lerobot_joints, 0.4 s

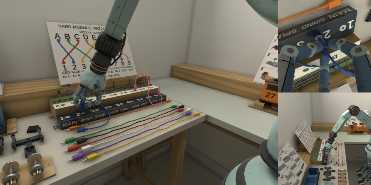R joints -12 35 104 47 16 -80, 547 180 72, 32 30 -90, 60 67 44, 15, tips 0 -13 145, 15 8 147, -15 8 147. Torso joints 271. Base. Camera -39 349 326, 76 -56 -33, -58 -81 4
{"j1.pos": -12.0, "j2.pos": 34.8, "j3.pos": 103.7, "j4.pos": 47.3, "j5.pos": 16.1, "j6.pos": -79.7, "grip.pos": 11, "thumb_x.pos": 0.0, "thumb_y.pos": -12.8, "thumb_z.pos": 145.1, "index_x.pos": 15.5, "index_y.pos": 7.6, "index_z.pos": 147.0, "middle_x.pos": -15.3, "middle_y.pos": 7.8, "middle_z.pos": 146.5, "t1.pos": 271.1, "forward.pos": 0.0, "left.pos": 0.0, "turn_left.pos": 0.0}

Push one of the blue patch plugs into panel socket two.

{"j1.pos": -15.5, "j2.pos": 38.1, "j3.pos": 90.5, "j4.pos": 5.5, "j5.pos": 34.0, "j6.pos": -35.6, "grip.pos": 12, "thumb_x.pos": 0.0, "thumb_y.pos": -15.0, "thumb_z.pos": 146.4, "index_x.pos": 13.2, "index_y.pos": 7.9, "index_z.pos": 146.5, "middle_x.pos": -13.7, "middle_y.pos": 7.8, "middle_z.pos": 146.5, "t1.pos": 271.1, "forward.pos": 0.1, "left.pos": 0.0, "turn_left.pos": 0.0}
